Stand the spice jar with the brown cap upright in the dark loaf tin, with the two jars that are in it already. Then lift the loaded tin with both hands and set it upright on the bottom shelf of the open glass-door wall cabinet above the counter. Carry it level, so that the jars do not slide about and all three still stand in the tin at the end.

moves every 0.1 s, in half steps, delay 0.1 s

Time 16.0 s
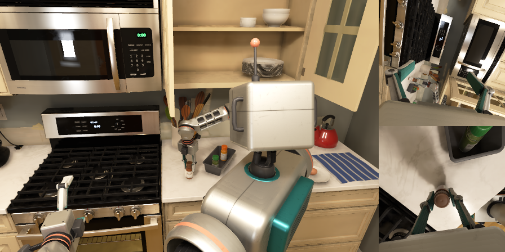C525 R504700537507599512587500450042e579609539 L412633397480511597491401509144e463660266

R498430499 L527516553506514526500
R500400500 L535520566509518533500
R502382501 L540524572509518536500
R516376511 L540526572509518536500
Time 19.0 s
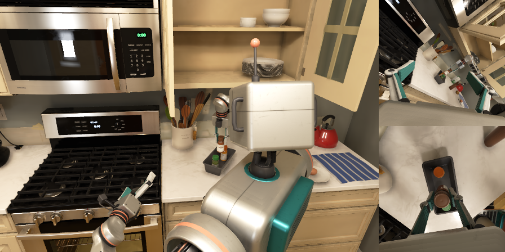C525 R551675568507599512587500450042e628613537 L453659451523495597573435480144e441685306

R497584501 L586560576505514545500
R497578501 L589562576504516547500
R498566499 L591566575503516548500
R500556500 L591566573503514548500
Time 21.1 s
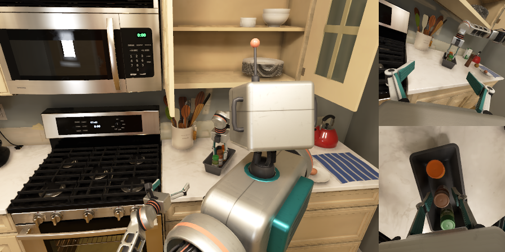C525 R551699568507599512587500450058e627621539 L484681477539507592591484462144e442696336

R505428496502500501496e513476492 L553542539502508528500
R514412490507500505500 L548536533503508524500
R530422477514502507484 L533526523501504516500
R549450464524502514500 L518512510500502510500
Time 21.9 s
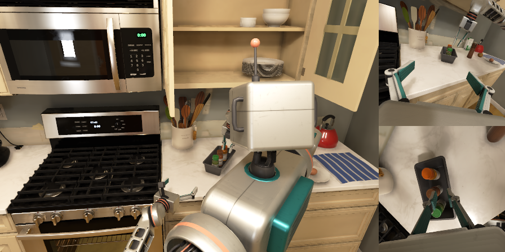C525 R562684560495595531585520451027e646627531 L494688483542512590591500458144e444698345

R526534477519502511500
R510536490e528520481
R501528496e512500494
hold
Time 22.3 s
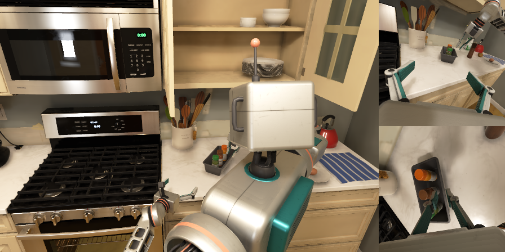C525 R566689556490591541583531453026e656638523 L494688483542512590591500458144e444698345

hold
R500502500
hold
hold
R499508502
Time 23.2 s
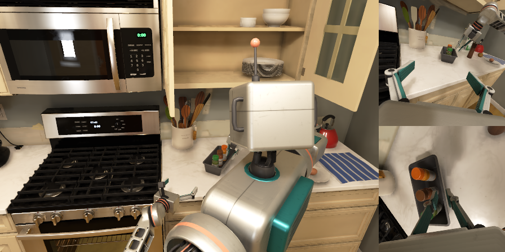C525 R565693556490591541583530453026e655636524 L494688483542512590591500458144e444698345

R485556507
R487554508
R488550506
R489542505
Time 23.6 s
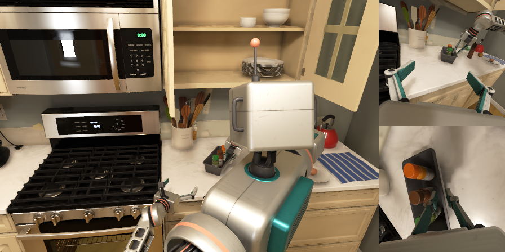C525 R563702558491591541583530453026e653635526 L494688483542512590591500458144e444698345

R492532504
R495520504
hold
hold
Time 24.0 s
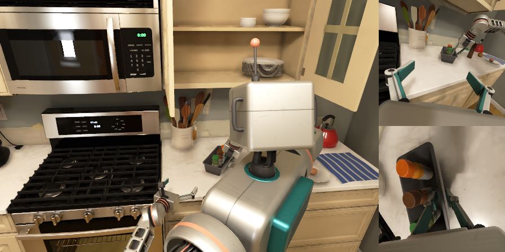C525 R561707559490591541583530453026e651634527 L494688483542512590591500458144e444698345

R498500499499500502474
hold
R500500500
hold
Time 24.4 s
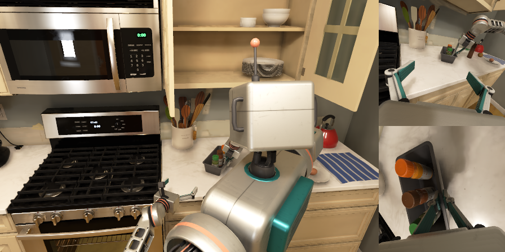C525 R561707558490591541583530453008e651634527 L494688483542512590591500458144e444698345

R500500500502500501500
R494500498
R487500494502498501500 L501502503
R473502486 L502504508
R459502479502496501500 L503510517
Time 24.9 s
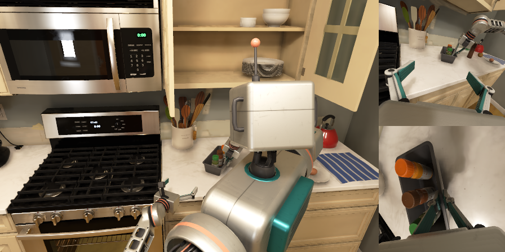C525 R561707558490591541583530453008e650634528 L494688483542512590591500458144e444698345

R443502470502494501500 L509520533
R432502465502494501500 L515530549
R425502460502492501500 L521542571
R421502460 L525552588
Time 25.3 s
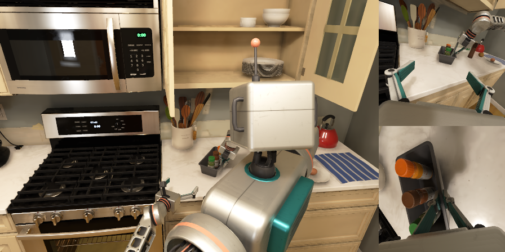C525 R553707555490591541584530454008e643630533 L495691487542512590591500457144e446699349

R419502459502492501500 L528560597
R422502458 L528560600
R429502463502492501500 L527556591e523490586
R438502467 L524548578
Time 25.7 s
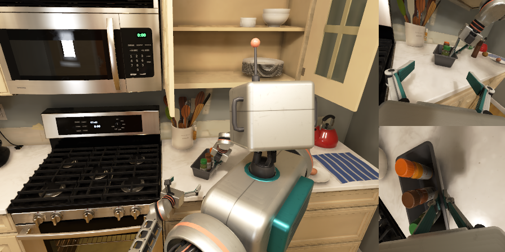C525 R541707548488591540585530457008e628626539 L499700502542512590590500457144e450700362

R454502475 L516536557
R468502483502496501500 L509526540
R480502491 L503514524
hold
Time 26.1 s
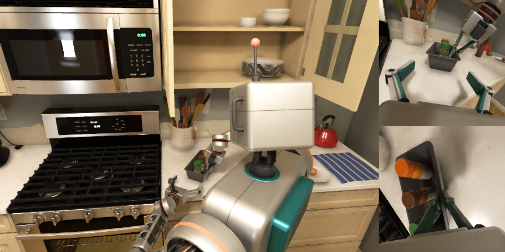C525 R533707544487591540586530459008e618624541 L503706512542512590590500457144e452698372

hold
hold
hold
R497502501502500501514 L501502503
L503500507
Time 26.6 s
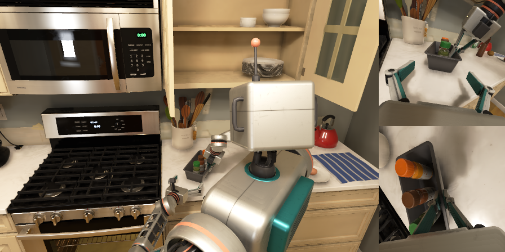C525 R532707543487591540586530459008e617624542 L503707514542512590591500458144e453697374

R499502502504500501500 L507500515
R499500502508502498500 L510500521500500500495
R503498502513504495500 L512500528
R503498502521508490500 L516500533500500500493
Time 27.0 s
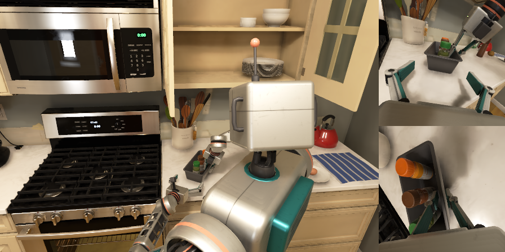C525 R531707543487590542586531460022e616624542 L504707516542512590591500458144e454697375

R502498504529512486500 L517500536
R502498504537514482500 L517502536500500500497
R502498504540514481500e364458496 L515502537
R502496504543514481500e348444485 L515500537
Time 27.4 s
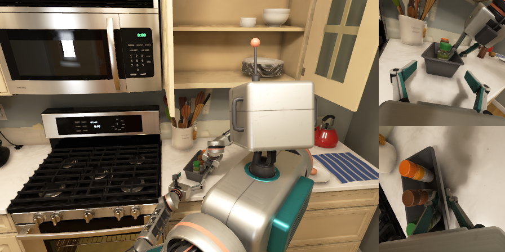C525 R532707544496584554586530459022e605621543 L506707521542512590591500457134e456696381

R502494504541514482500e349442476 L514500536
R502494504536512483500e361454469 L513500531
R502494504527510489500 L510502524
R502496504518508491500 L507500517
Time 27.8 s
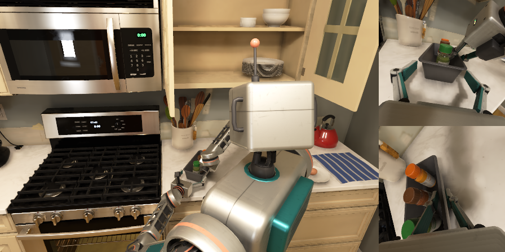C525 R532707544508570571586531460022e582613540 L509707527542512590590500457134e459694387

L505502511
R500500500
hold
R500500500500500500477 L500500500500500500465
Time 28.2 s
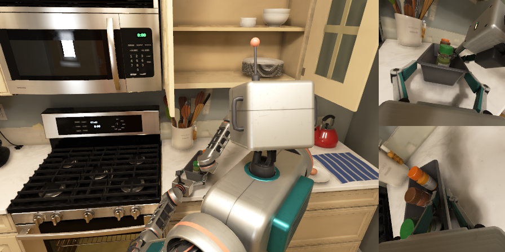C525 R532706545513564576586531460022e573611538 L510707529542512590591500458134e460693389

R500500500 L500500500
hold
hold
hold
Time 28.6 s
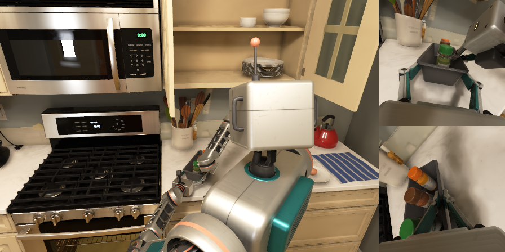C525 R532706545513564576586531459008e573611538 L510707529542512590591500458112e460693389

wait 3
R500492500 L500494500
R500484500 L500484500
R500466500 L500466500
R501446498 L501446498
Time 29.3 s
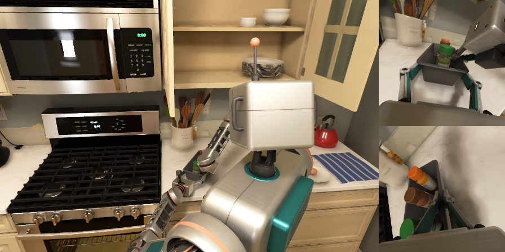C525 R532706545513564576586530459008e574611538 L510706529542512590591499458112e460693389

R499424497 L501424498
R499402497 L499406497
R499386497e538422480 L498388499
R499374497504500501500e543416476 L501378498
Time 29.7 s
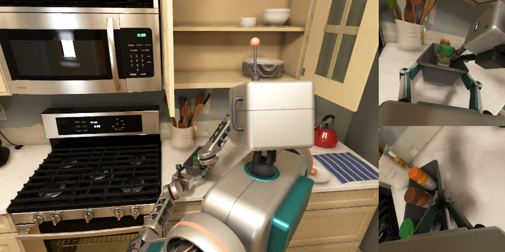C525 R532696545513565575586530459008e578604537 L510696529542513590590499457112e460693389

R499368497e548416473 L501370498
R499366497e552420470 L501368498
R501364498e556424468 L501368498
R505366496502498501500e560428466 L505368496503498499500
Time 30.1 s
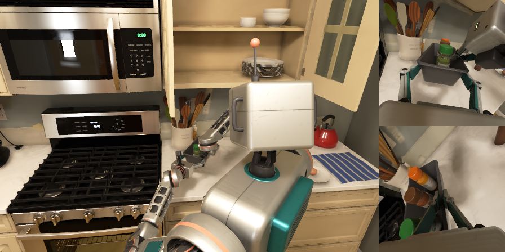C525 R532676545513564576586530459008e586592533 L510677529542513590591500458112e459690392

R509366494502496501500 L512368494503496499500e480446532
R513366492502494501500 L517368490503494499500e477438533
R520368489503492502500 L525368485503492499500e473428535
R526368487503490502500 L533370481503490499500e477426537
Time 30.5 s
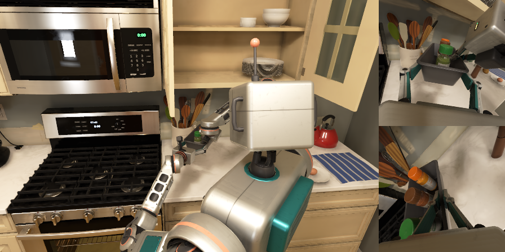C525 R533655544512564576587530461008e596581528 L511656528540513591591499459112e456682397

R531370483503488502500 L540372477502488501500
R534374482504486501500e591476471 L544376475503486499500
R531392483503486499500e575490479 L539394479503488499500
R525412488e558500489 L533414484503490499500e489424529
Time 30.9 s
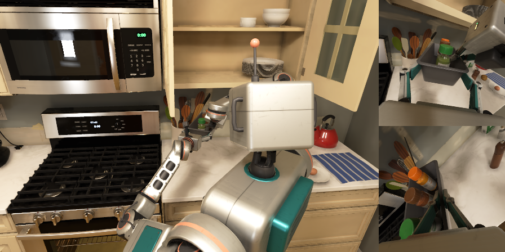C525 R538635542507564576589530466008e610574522 L517636525534513593594500466112e454670404

R520428489502492501500e545504492 L526430487e454376514
R516434491503492502500e538500490 L522434489502494501500e432318499
R517420490503492502500 L524420487502492501500e445298498
R520398489504490501500e539488479 L527400485502492501500e475318505
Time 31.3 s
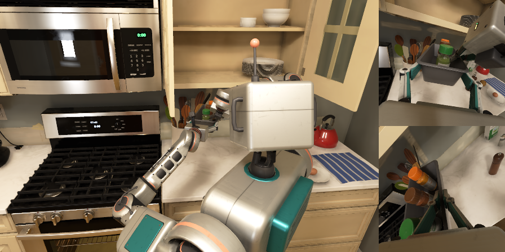C525 R542623541503564576591530471008e619575521 L522623522530513595595500470112e449653407

R520380489e537482472 L525382485500492500500e502350508
R516372491503492499500e529474464 L520374489500494500500e515378510
R509366494 L512370494e520394506
R503364495e507462459 L508370496
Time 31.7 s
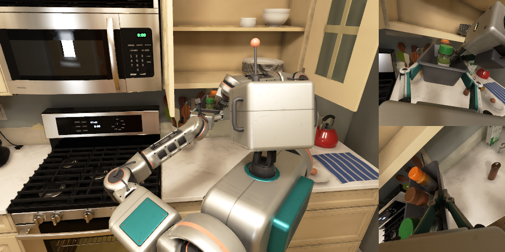C525 R545606540500564576592530475008e625572516 L526606520525513596597500475112e446627408

R502370494503498502500e496466468 L505374496
R501378496e488472475 L502382497
R499394497e488476479 L503398499
R499410497e486480481 L500414500
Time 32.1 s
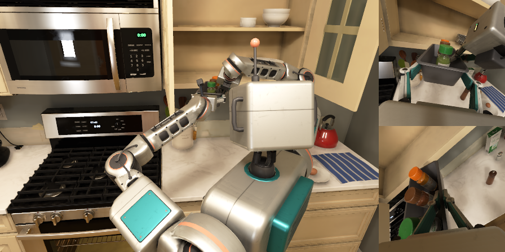C525 R546586539499565576592530476008e625567511 L526586519525513596597499475112e450611408

R499432497e489484488 L500436500
R498452499e492490490 L500454500
R498470499 L500474500
hold
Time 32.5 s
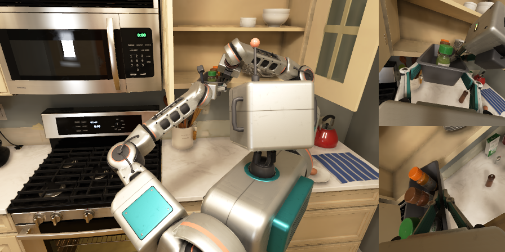C525 R546574539499564577592530476008e622563508 L526574519525513596597500475112e453604408

hold
hold
L501498498502500501500
hold
hold
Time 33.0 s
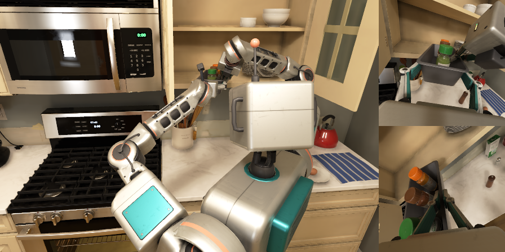C525 R545572539499564577592530477008e622563507 L526573519524513596597500476112e453603408

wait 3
R501496496
hold
hold
R499496502 L498500506
R496496509502498501500 L498500513502498501500
R493498527 L497502529
R490500542502496501500 L495502545500496500500
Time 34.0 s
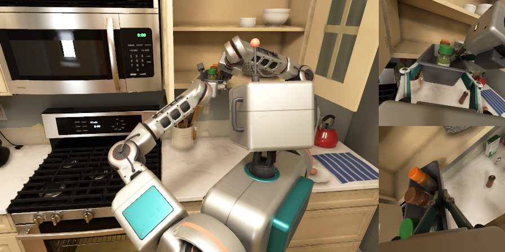C525 R545572540499564577592530476008e622563508 L526573520524512596597500476112e453603408

R489500558502494501500 L494504561500496500500
R487500569502494501500 L493504570502494501500e537484521
R487502571502494501500 L492506572502494501500e538480519
R487502569502494501500 L492506568502494501500e539476517
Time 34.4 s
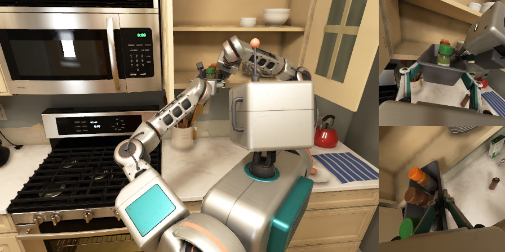C525 R544573548497564577593530478008e621566511 L525573528522513597597499477112e457603411

R488506555501494503500 L495510557499494502500e535478512
R490510542 L496512544e529482511
R493514527499496502500 L497514529e520488509
R497512515499498502500 L499514519499498502532
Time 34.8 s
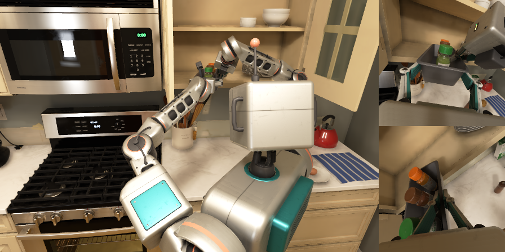C525 R542575559495565576593530481008e620570516 L524575538520513597598499480112e463600414

R498508506
L499506504497500501500
R500502500498500503500
R500500500
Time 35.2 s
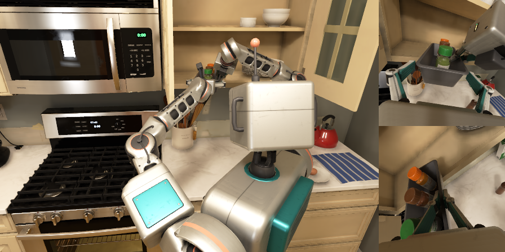C525 R542577561494565576594530482008e621572518 L524577540519514597598500481144e465599414

R504500505 L497500491
R506498512 L495498479
R516498526 L491494460
R524498539 L491492443
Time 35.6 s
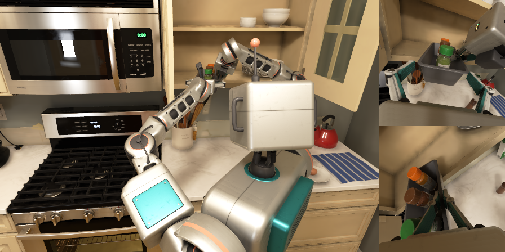C525 R542577561493565576593531482008e621573518 L524577539519515597598500481144e464599414

R531498558499498502500 L486488429
R531500575 L488488426
R527500591500494500500 L489490439
R521500600500492500500 L493494454
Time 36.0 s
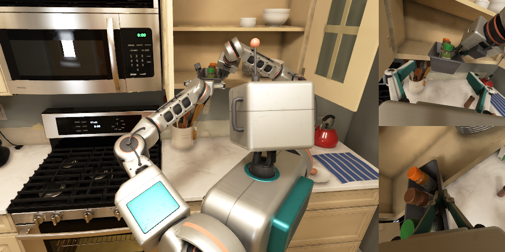C525 R546577569492565575593531482008e624577520 L522575529519514597598500481144e456598408

R518500605500490500500 L495496472
R515500605500488500500
R513500604502486501500
R511500603503486499500
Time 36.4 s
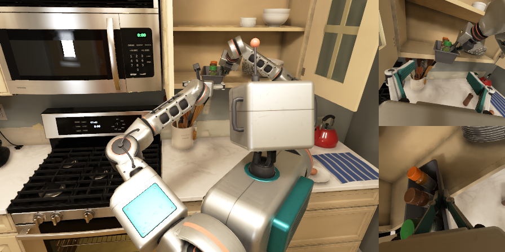C525 R549577585488565575594531488008e625582524 L521574523519514597598500481144e453597405

R510500602503484499500
R508500601503484499500
R507500599502482501500
R504500596502482501500
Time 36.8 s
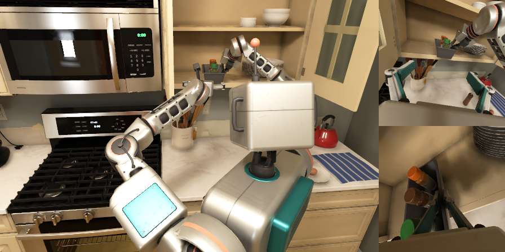C525 R551577602482565574595531497008e624586528 L521574523519515597598500481144e453597404

R503502587503484502500
R501502576504486501500
R502502557504490501500
R502502540
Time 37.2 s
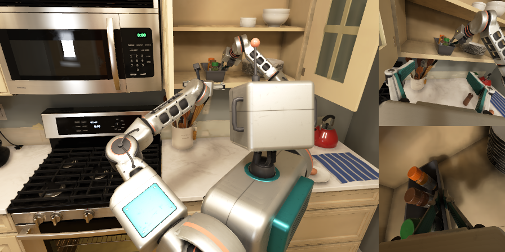C525 R551577616474565572595531506008e620589530 L521574523519515597598500481144e453597405

R500502524
R501502513500498500500
hold
hold
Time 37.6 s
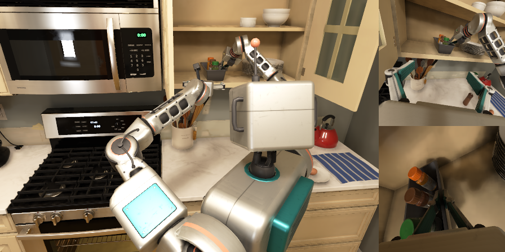C525 R552577621472564572595531509008e619589531 L521574523519515597598500481144e453597405

hold
hold
R501504503500500500514
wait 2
R499500502
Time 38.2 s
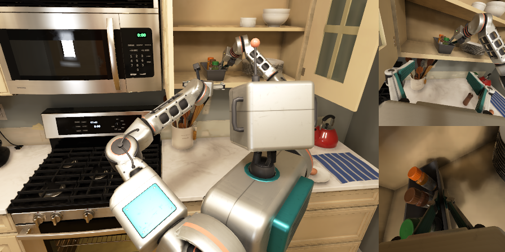C525 R552577621472564572595531510018e619589531 L521574523519515597598500481144e453597405

R499496494
R502492487
R507484473503500499500
R514474459504502501500
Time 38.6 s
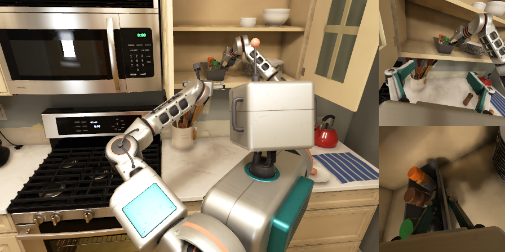C525 R552577621472564572595531510022e619589531 L521574523519515597598500481144e453597405

R519462440504502501500
R521454427507502500500
R523450418507502500500
R522452416506504499500
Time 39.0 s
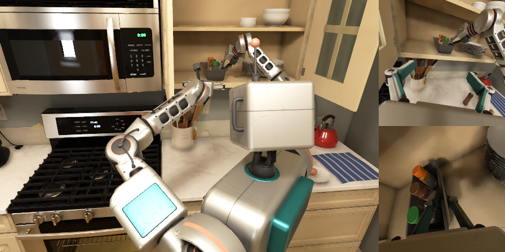C525 R554572613472561574595531510022e624589529 L521574523519515597598500480144e453597405

R517458409504510501521
R509466399503516499500
R500474388503524499540
R491482379500530500540
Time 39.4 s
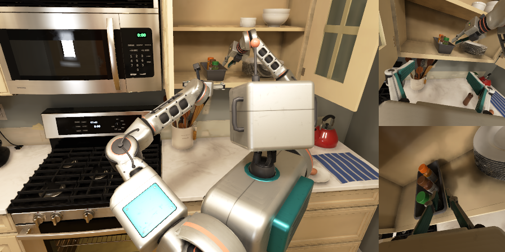C525 R557565598475559577595531507022e629586526 L521574523519515597598500480144e453597405

R487490382498532499540
R488494392498532499540
R490496413498526499540
R493498437497520501527
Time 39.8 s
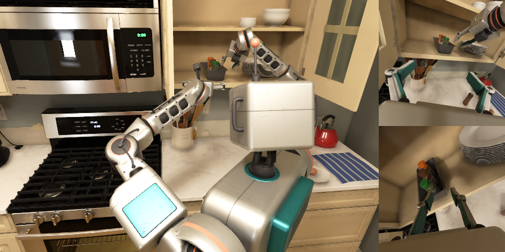C525 R555562580488558581595531492063e628578520 L521574523519515597598500480144e453597405

R497498462
R498500482
hold
hold
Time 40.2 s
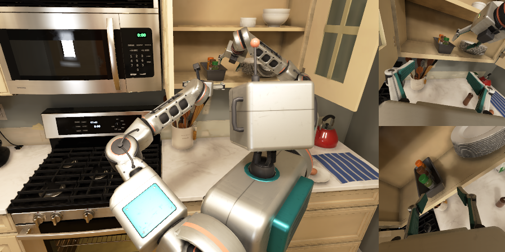C525 R555562572495558581594531484090e626573517 L521574523519515597598500481144e453597405

hold
R500500500
hold
hold
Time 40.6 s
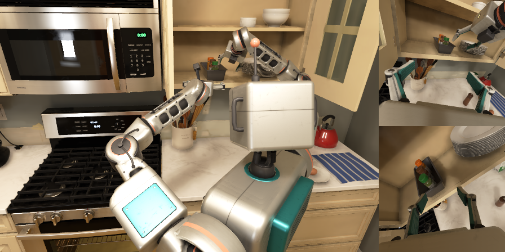C525 R554562571495559581594531483090e626573516 L521574523519515597598500481144e453597405

hold
hold
hold
hold
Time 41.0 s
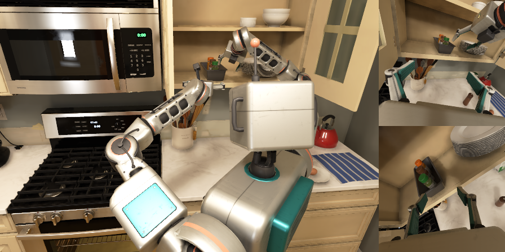C525 R554562571495559581594531483090e626573516 L521574523519515597598500481144e453597405

done
